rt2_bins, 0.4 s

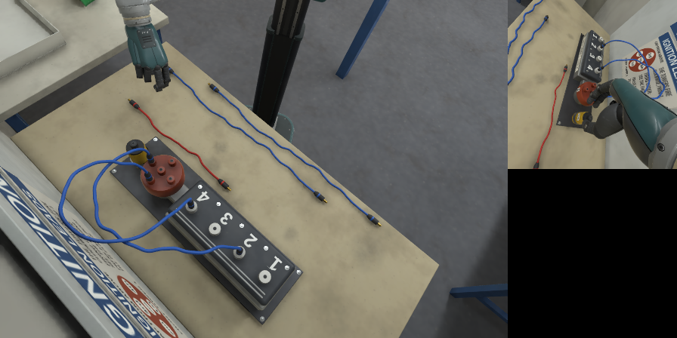R 444 -297 298, 3 -15 -99, 73 68 -8, 33, tips 14 23 124, 24 71 125, 6 71 125, -10 40 66, -21 39 60. Base. Camera 932 0 930, -43 1 -90, -22 97 12

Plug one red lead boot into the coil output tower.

0 109 91 101 99 151 202 169 128 128 128 128 128 128 128 128 128 128 128 128 128 128 128 128 128 128
